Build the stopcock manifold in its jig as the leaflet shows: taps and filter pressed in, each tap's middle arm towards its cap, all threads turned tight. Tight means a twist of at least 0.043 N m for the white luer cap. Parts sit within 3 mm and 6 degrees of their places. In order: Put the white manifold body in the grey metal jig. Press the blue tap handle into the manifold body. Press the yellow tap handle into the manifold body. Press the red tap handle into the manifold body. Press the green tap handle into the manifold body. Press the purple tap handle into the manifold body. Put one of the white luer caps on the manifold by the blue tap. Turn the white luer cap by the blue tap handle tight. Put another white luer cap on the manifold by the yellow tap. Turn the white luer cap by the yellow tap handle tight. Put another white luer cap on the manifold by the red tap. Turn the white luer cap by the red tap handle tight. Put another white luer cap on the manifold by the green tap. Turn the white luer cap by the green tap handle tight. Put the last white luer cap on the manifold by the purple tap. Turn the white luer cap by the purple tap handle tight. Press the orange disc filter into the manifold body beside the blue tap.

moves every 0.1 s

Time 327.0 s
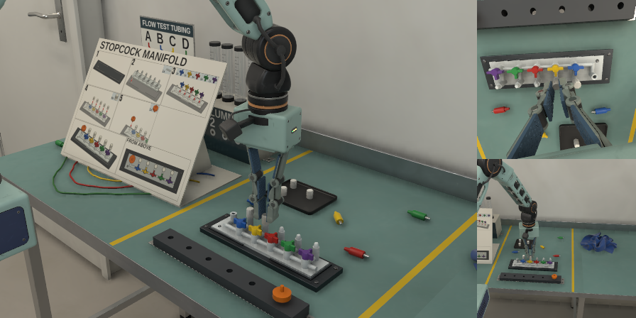C524 R507611457500600500421500561012e451476436

R499504500499552500500
R499504500500552500500
R499504500500553500500
R499504500500554500500
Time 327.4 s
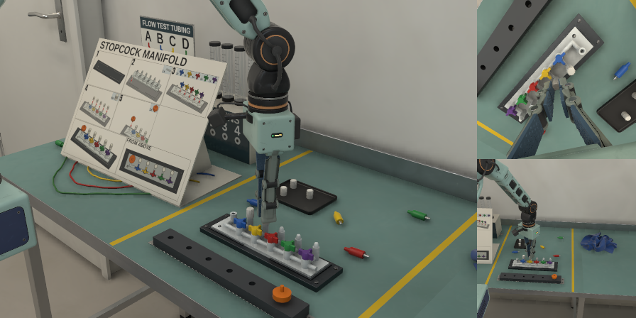C524 R507611457501600500485500599012e448477443

R499504501500553501500
R499504501499552501500
R499504501499552500500
R499504501499552499500
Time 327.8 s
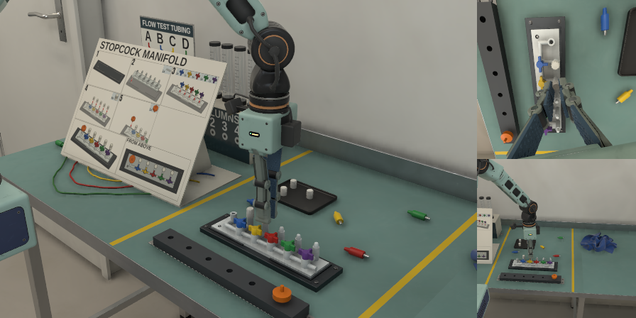C524 R507611456500600500559500581012e446478450

R499504501500552500500
R499504502500552500500
R499504502500553500500
R499504502500553500500
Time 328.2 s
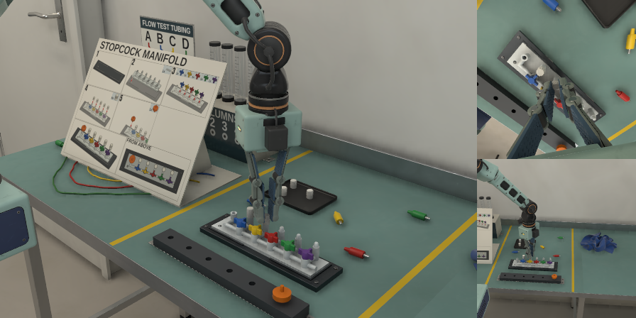C524 R507611456500600500598500517012e443481458

R499504502500553500500
R500504502499552500500
R500504501499552500500
R500504501500547500500
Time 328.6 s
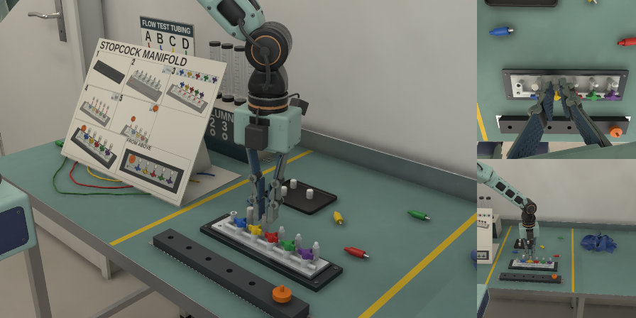C524 R506611457500600500583500445012e441484465

R500503501500539500500
R500503501500523500500
hold
hold
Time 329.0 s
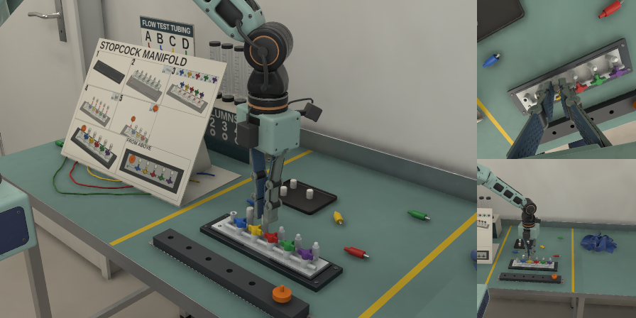C524 R506611457500600500559500419012e440486468

R500502500
R500500501500501500500
hold
R501500501500501500510
hold
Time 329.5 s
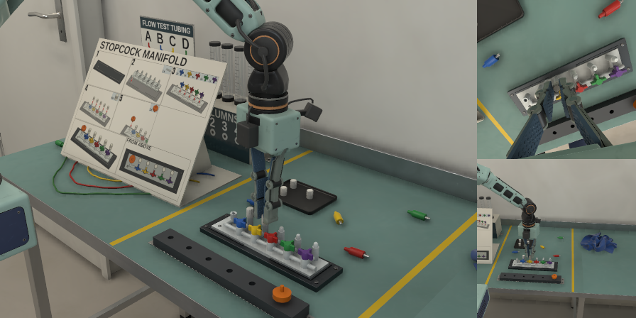C524 R507611457500600500558500419016e439486469

hold
hold
hold
hold
R500489501500498500500
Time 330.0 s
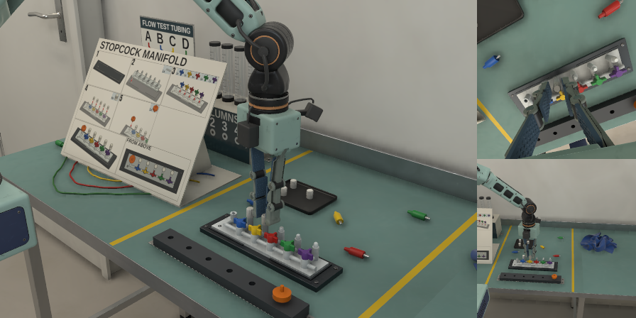C524 R507611457500600500558500419022e439486469

R501480504500492500500
R503485514500474500500
R506496524500456500500
R508502530500447500500
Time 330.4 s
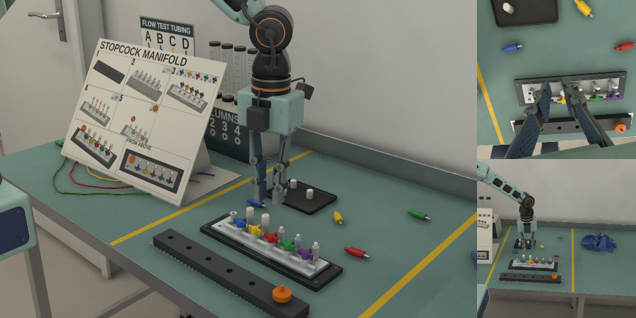C524 R509606464500600500589500454022e438483467

R508503530500445500500
R507504530500444501500
R508503530500443501503
R508503530501445500500
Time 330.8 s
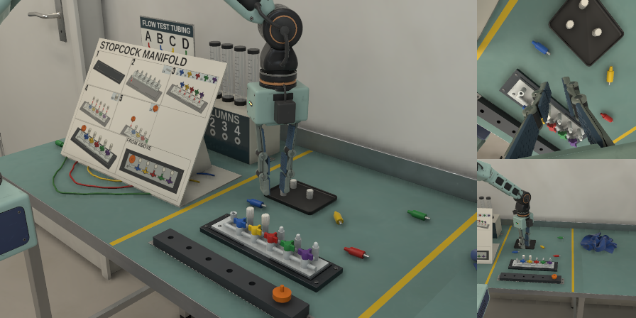C524 R512607477500600499594501535025e442485465

R508503530501444500500
R507503530501444500500
R507503530501444500500
R508503530501444500500
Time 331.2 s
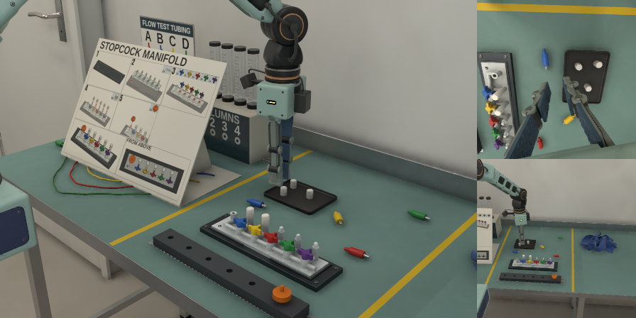C524 R515608491500600500536500593025e447488464

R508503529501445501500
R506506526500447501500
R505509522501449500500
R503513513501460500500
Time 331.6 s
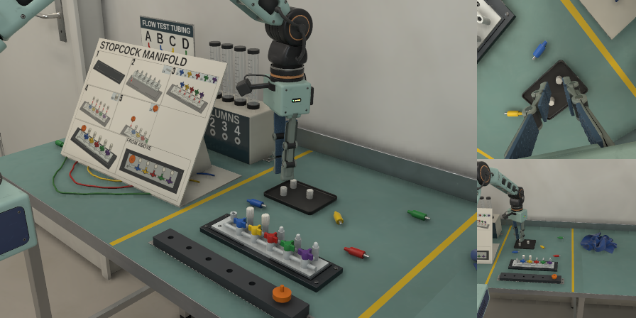C524 R518612501500600500461500592025e453494463

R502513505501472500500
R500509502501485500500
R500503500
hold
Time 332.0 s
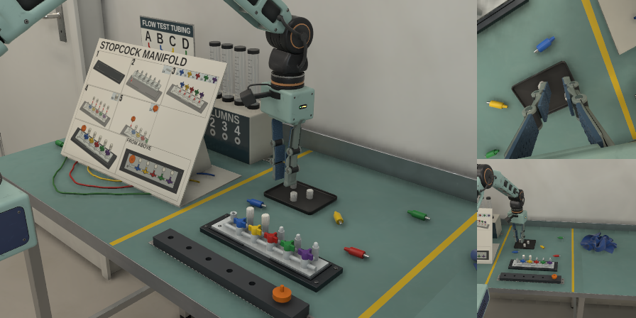C524 R518615501500600500444500583025e456497462

hold
hold
R505500494
R511500488
R513501485
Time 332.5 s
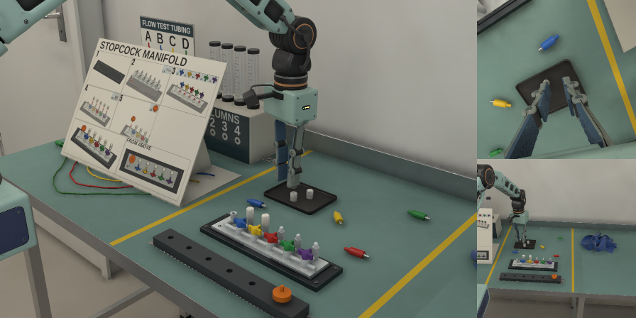C524 R520614499500600500445500583025e457497461

R511500488
R506500494
hold
R500500499
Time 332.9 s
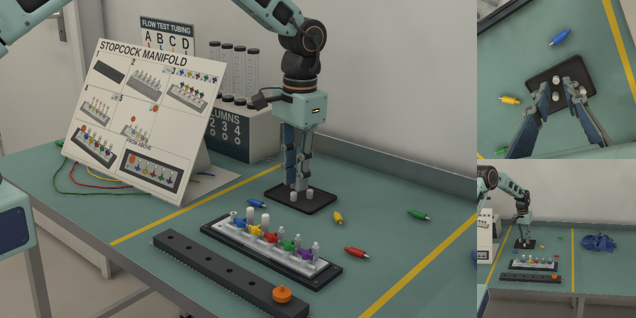C524 R523615496500600500445500583025e459498459

hold
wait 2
R499506500
R498512499
R498514499
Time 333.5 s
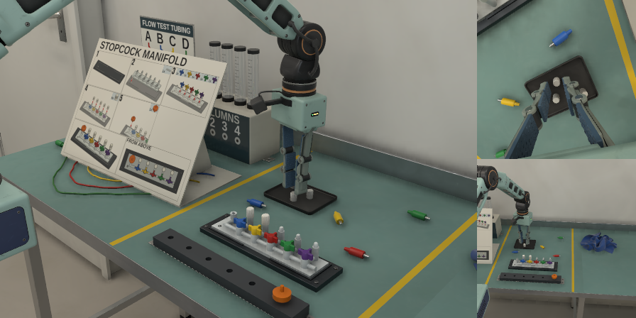C524 R523617495500600500445500583025e459499459

R500511500
R500507500
hold
hold
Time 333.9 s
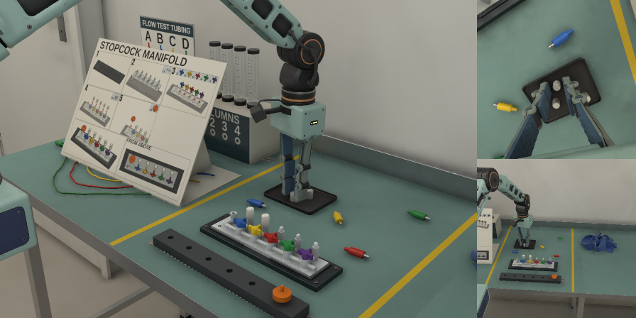C524 R523620495500600500445500583025e460500460

R500500500500500499475
hold
hold
hold
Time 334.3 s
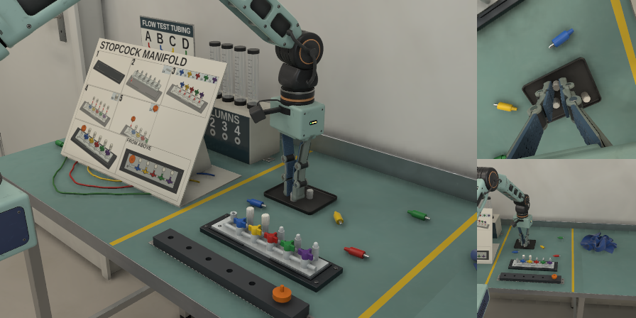C524 R523620495501600500445500583013e460500460

hold
hold
hold
hold
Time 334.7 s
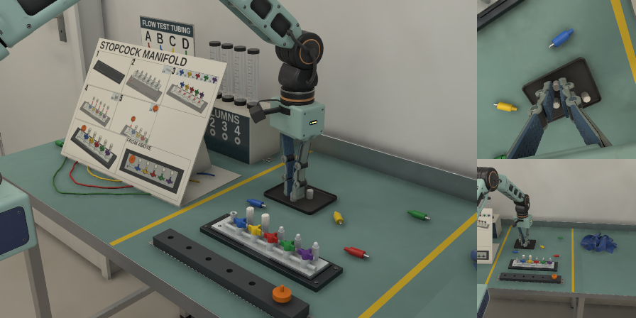C524 R523620495501600500445500583012e460500460

R500489500e496495502
R500477500
R499468498500496500500
R498468494499489501500
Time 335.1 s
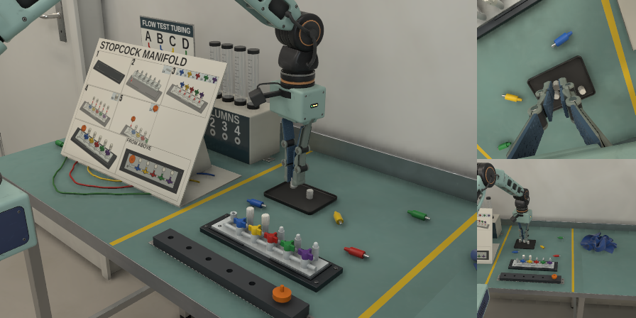C524 R523610495501600500441500581012e457495459

R497476485499472501500
R495488477500455501500
R494496471500447501500
R494498470500445500500
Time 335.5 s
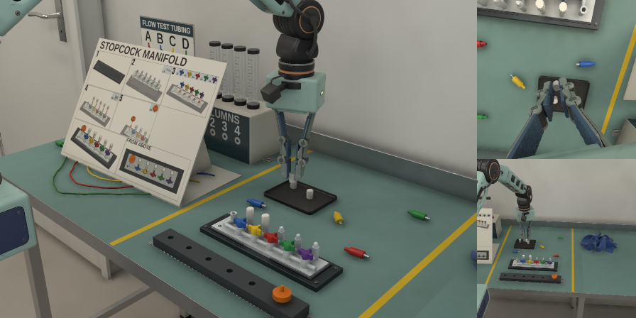C524 R520605484500600500404500528012e456487449

R494499470500444500500
R494499470500444501500
R494499471500445501500
R494499471500445501500
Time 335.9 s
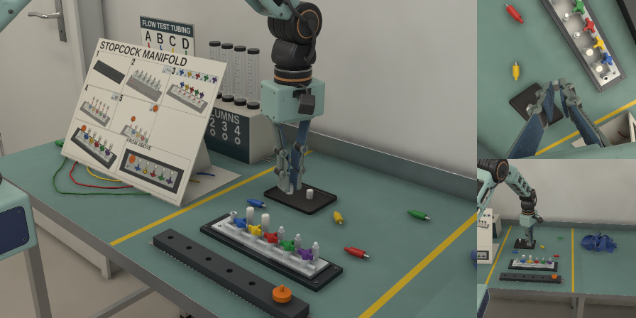C524 R518605472501600500414501448012e458482436

R493499471500445501500
R493499470500444501500
R494499471501445501500
R494500471501445501500
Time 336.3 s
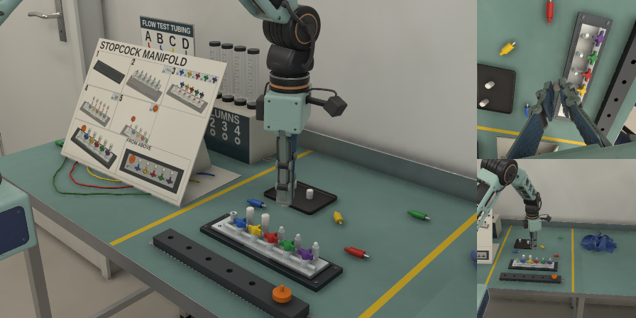C524 R515604459500600501480501402012e458480422

R494500473500447500500
R494502476500449500500
R497507485500460501500e506507475
R499511494500473501500e511513477
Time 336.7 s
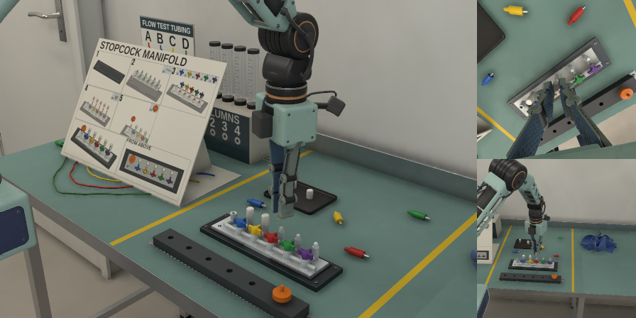C524 R513606450500600500545500411012e459480409

R500508499500486500500e508510486
hold
hold
R500500500500500500500
hold
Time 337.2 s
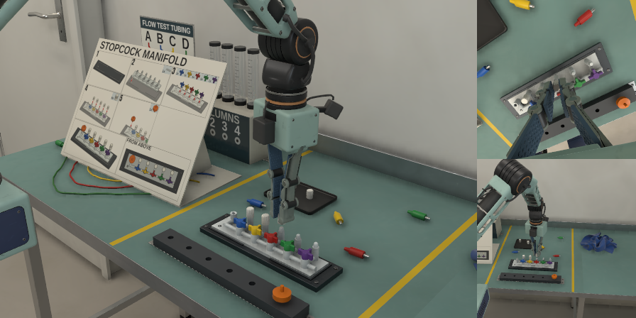C524 R513607450500600500552500415012e461483406

hold
R500504500
R500507500e505506496
R500508500e506507494
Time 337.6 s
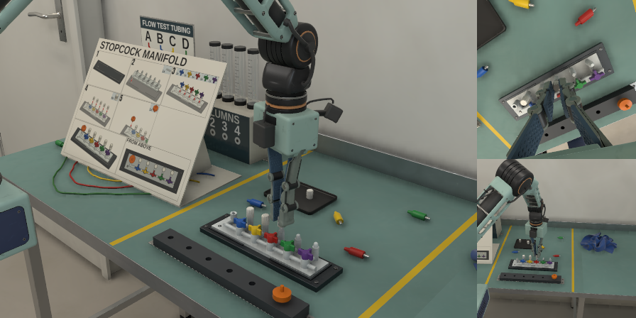C524 R513609450500600500552500415012e462484405

R500507500e505507495
R500505500
hold
hold
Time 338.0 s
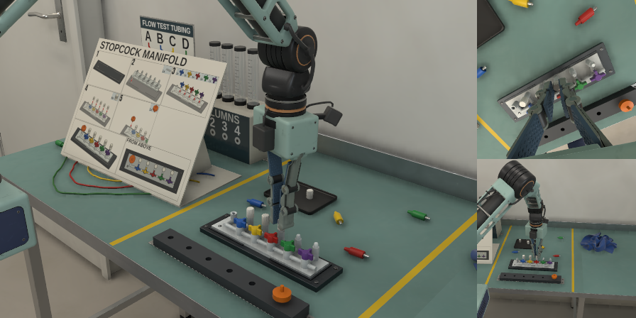C524 R513610450500600500552500415012e463485404

R500503500500516500500
R500504500500533500500
R499504500499545500500
R499504500499551500500
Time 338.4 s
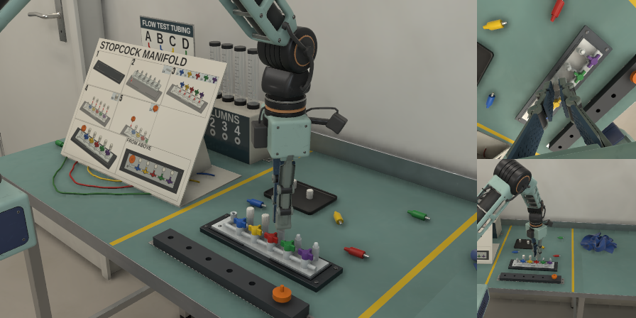C524 R513610450500600500504500400012e461483408

R499504500499554500500
R499504500500555500500
R499504500499556500500
R499504500499556501500
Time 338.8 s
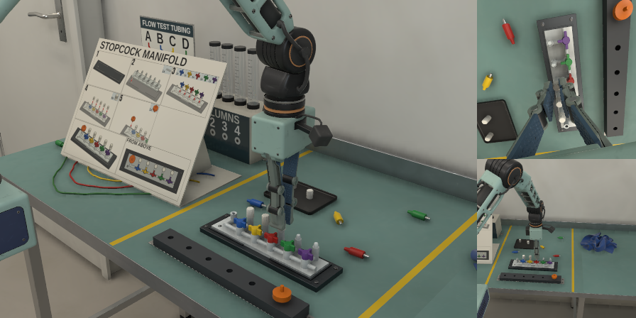C524 R513610450501600500431501428012e459480416

R499504500499556501500
R499504500500556500500
R499504500499555500500
R499504500499556501500
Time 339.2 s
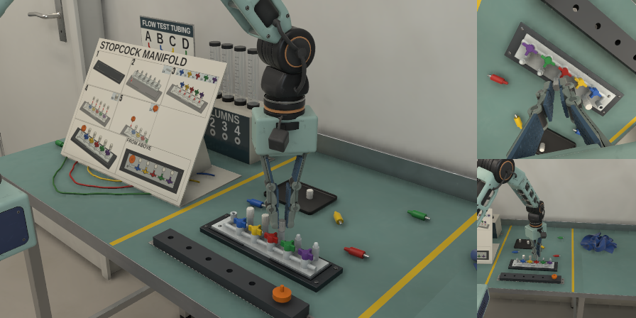C524 R513610450501600500400501501012e456478424

R499504500500556501500
R499504500500556500500
R499504500499556500500
R499504500499555501500
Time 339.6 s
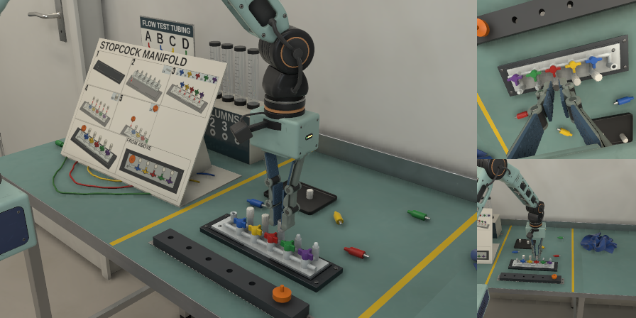C524 R513611450501600500432501574012e454478432

R499504500500554501500
R499504500500556500500
R499504500499556500500
R499503500499556500500
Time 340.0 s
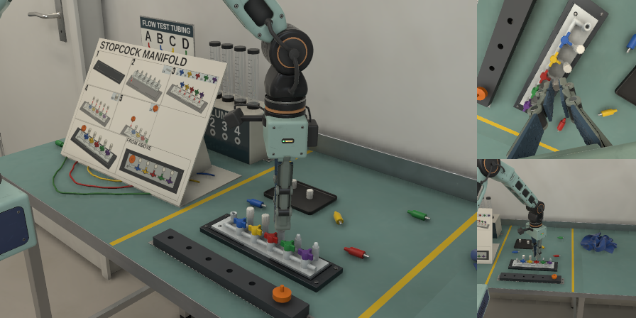C524 R513611450500600500508500600012e452478439

R499503500500556500500
R499503500500555500500
R499503500500555501500
R499503500499556500500
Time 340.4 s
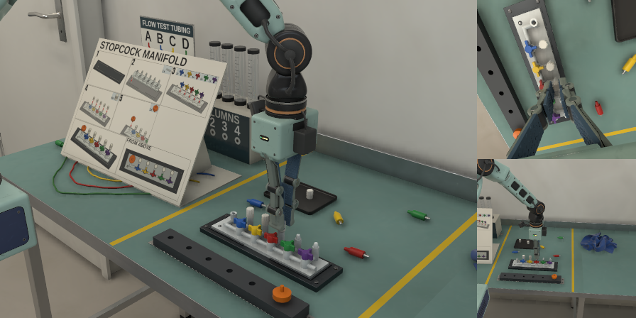C524 R513611450500600500578500563012e450480447

R499503500499556500500
R499503500499555500500
R500503500500555500500
R500503500500555500500
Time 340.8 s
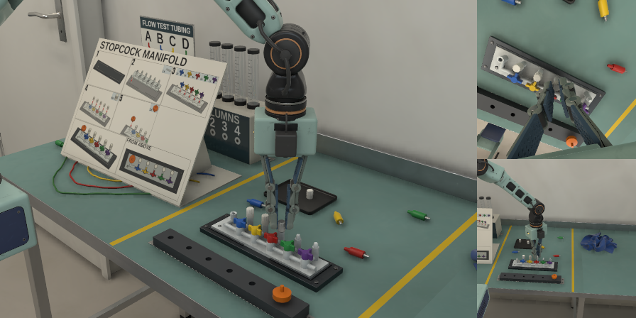C524 R513611450500600501599500487012e448482455

R500503500499555500500
R500503500499555500500
R500503500499548500500
R500503500499540500500
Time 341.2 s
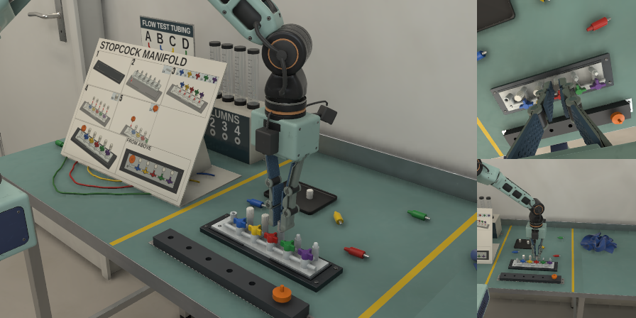C524 R513611450500600501564501423012e446486462

R500503500499524500500
R500503500500509500500
hold
hold
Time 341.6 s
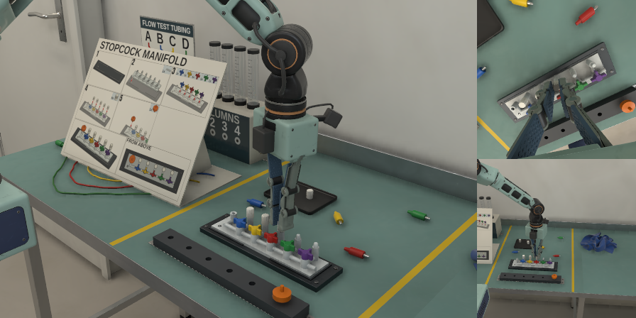C524 R513611450500600501552501415012e445487464

R500501500
R500500500
R500499500
R500499500500500500510
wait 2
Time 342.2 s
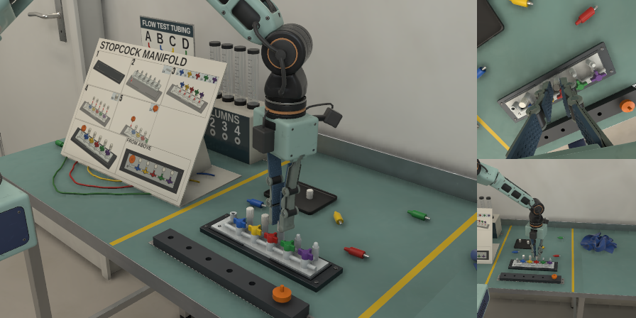C524 R513611450500600501552501415021e445487464

hold
R500499500
R500494500500497500500
R500490500500491500500
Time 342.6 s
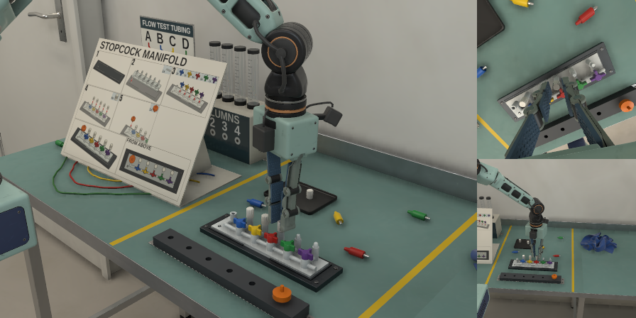C524 R513610450500600500554501416022e445487464

R500492500500476500500
R500497500500461500500
R500500500500452500500
R500500500500449500500
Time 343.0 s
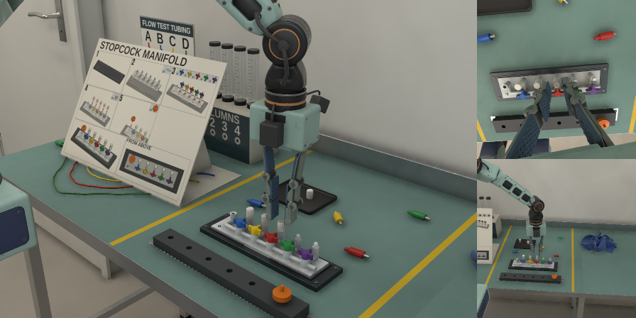C524 R513608450500600500588500453022e445483459

R500500500500447500500
R501500500501446500500
R500500500501447501500
R500500500500446500500
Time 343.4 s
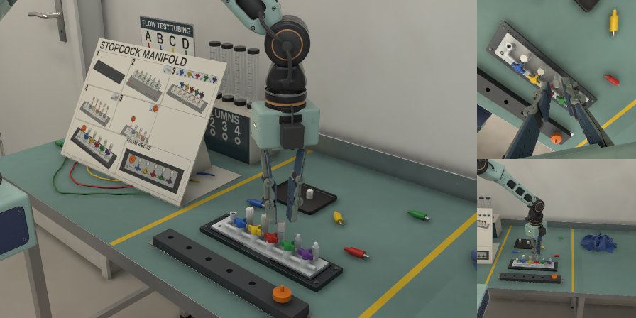C524 R513608450500600500595500530022e447480451

R500500500500446500500
R500500500500447501500
R501500500500447501500
R500501500501447500500
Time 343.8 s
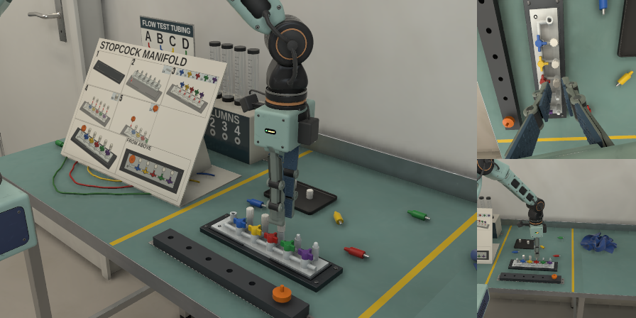C524 R513608450500600499544501590022e449478444

R500500500501448500500
R500500500500446500500
R500500501500446500500
R500500500501446501500
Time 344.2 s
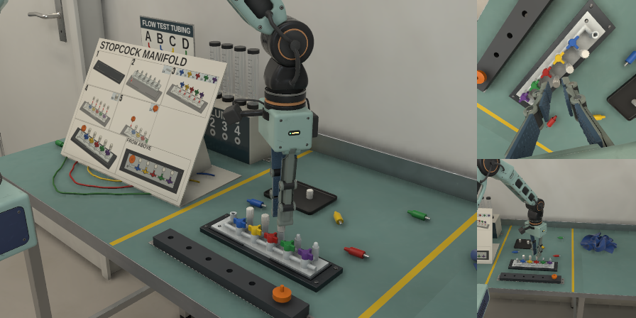C524 R513608450500600499468501595022e451477437

R500500499501446501500
R500500500500448500500
R500500501500450500500
R500501500500454500500
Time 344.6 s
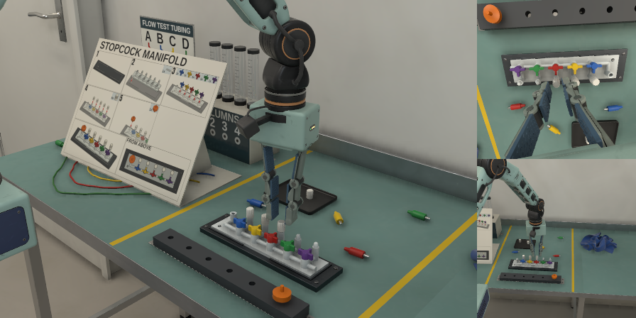C524 R513608450500600500410500544022e453476430

R500506499500469500500
R499510500500483500500
R500508501
R500503501500498500478
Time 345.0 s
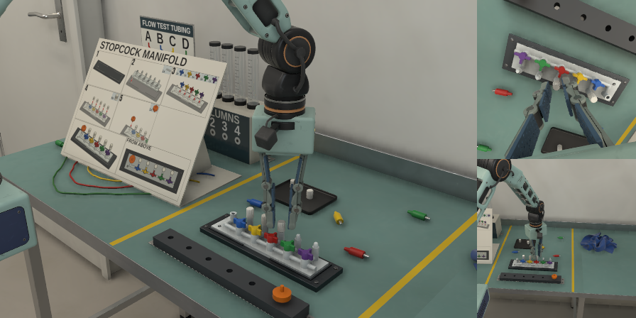C524 R513611450500600500401500515022e456478427

hold
hold
hold
hold
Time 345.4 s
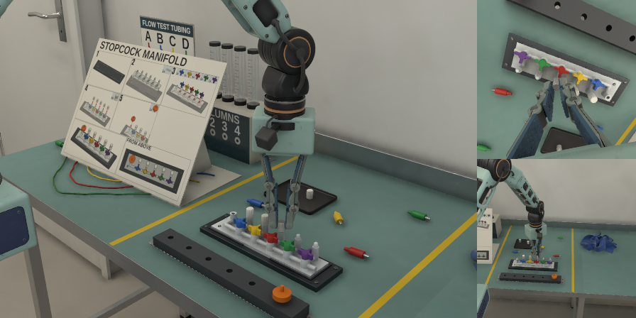C524 R513611450501600500401501514012e456478428

hold
hold
R500501500
R500502499500503500500
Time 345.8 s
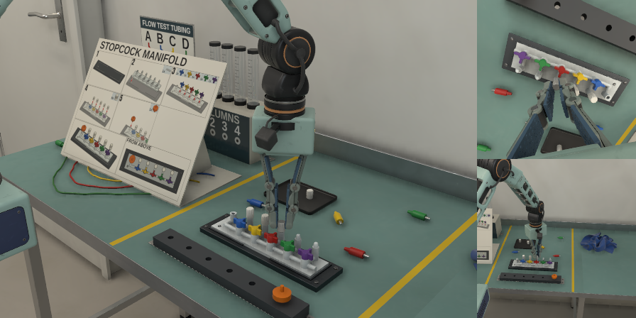C524 R513611450501600500401501514012e456478428

R500503499500515500500
R500503499500530500500
R500503499500542500500
R500503499500549500500
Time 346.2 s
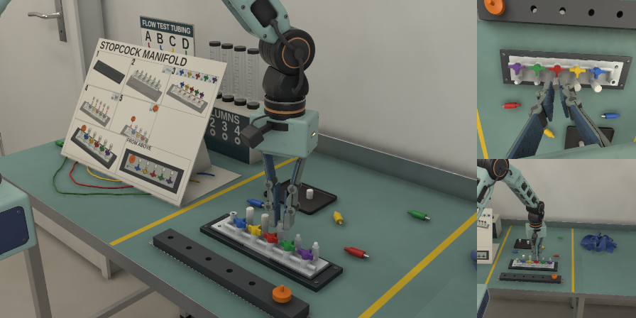C524 R513611450501600500414500551012e455478431

R500503499499551500500
R500503499499552500500
R499503499499553500500
R499503500500552500500
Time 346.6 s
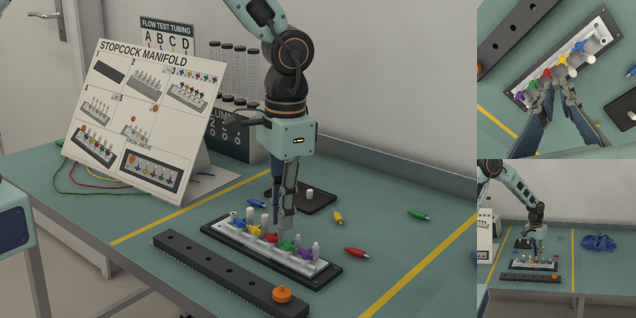C524 R513611450500600500473500596012e453478438

R499503500500553500500
R499503500499553500500
R499503500499552500500
R499503500499552500500
